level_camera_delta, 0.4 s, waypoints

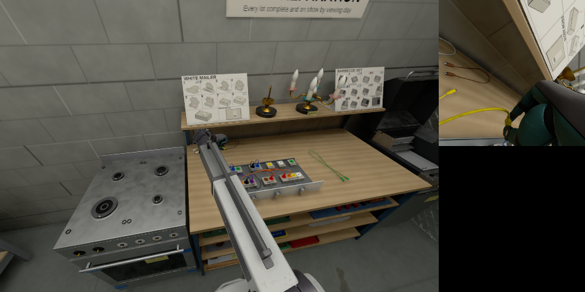R 19 608 765, 40 91 6, 36 -22 91, 0, tips 13 42 122, 16 63 122, 7 33 71, -8 29 65, -16 31 57. Base. Camera 825, 0 61 79, 100 0 0

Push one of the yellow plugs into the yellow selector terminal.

R518385486518522540500t502516493i502484496m500500499r500500498l501500501 B500500500
